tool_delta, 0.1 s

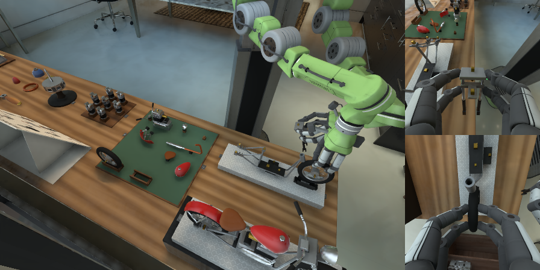R 387 540 360, -4 99 -11, 41 12 90, 11, tips 19 -12 146, 18 15 146, -18 14 146, -18 -13 145. L 390 557 529, -70 63 34, 43 -1 90, 39, tips 18 27 146, 18 -27 146, -18 -26 146, -18 26 146. Base. Camera 689, 1 75 66, 100 -2 0

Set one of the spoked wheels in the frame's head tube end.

R501499501499500500489t500536475i500449460m500451461r500547463 L500500500500500500485t500488496i500518495m500516495r500484495 B500500500
